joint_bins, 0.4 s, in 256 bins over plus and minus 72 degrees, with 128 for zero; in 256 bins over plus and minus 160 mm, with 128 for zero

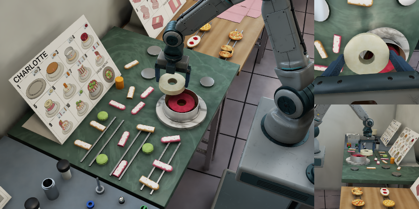R joints 27 26 26 116 -17 42 -88, 501 -40 107, 1 0 -100, -99 -14 -1, 103. Torso joints 537. Base. Camera 157 898 1065, 27 -62 -74, -92 -39 -1

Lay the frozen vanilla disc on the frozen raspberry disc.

126 120 131 144 130 119 131 233 128 128 128 128
